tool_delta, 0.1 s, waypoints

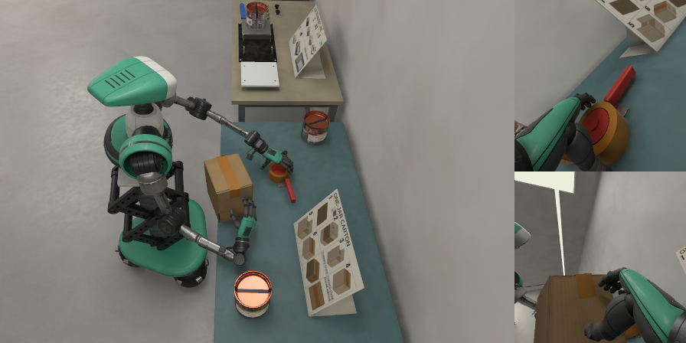R -32 1293 879, -34 1 94, 60 -77 22, 73, tips 15 3 124, 21 91 126, 4 91 125, -12 92 122, -27 91 109. L 152 1412 1180, 18 98 -7, -93 20 31, 96, tips 15 28 113, 21 -123 113, 4 -123 115, -13 -123 111, -29 -119 90. Base. Camera 2209, 3 77 64, 100 -4 0

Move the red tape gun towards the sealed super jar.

R500499500500500500501t500500500i501500500m500501500r500499500l500501500 L500501499499500501500t500495504i500505504m500506504r500505504l501504504 B500500500
